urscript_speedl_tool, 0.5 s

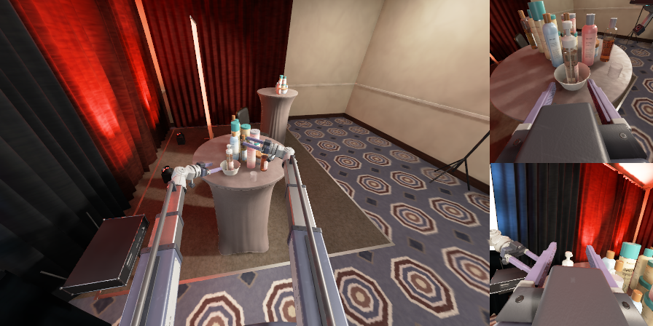R 12 438 832, -93 -17 31, 32 0 95, 60. L -172 567 760, 53 37 77, 82 0 -57, 64. Camera 692, 0 58 81, 100 0 0

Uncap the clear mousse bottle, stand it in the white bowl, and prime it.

halt
